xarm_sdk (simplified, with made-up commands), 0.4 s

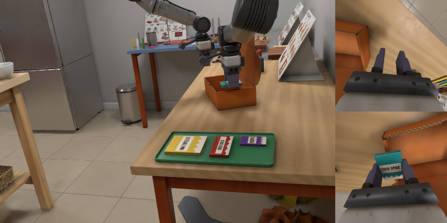R -34 -45 107, 0 0 -100, 32 95 0, 49. L 15 264 121, 0 0 -100, 27 96 0, 30. Base. Camera -660 -1096 469, 30 89 -35, 92 -36 -12
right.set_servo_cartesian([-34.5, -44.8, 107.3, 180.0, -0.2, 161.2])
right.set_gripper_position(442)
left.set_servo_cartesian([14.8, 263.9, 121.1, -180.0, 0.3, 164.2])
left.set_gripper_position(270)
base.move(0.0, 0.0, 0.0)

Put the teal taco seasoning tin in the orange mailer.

right.set_servo_cartesian([-2.3, 66.7, 106.6, 180.0, -0.2, 164.1])
right.set_gripper_position(355)
left.set_servo_cartesian([14.8, 264.1, 121.1, -179.9, 0.3, 164.2])
base.move(0.0, 0.1, 0.0)
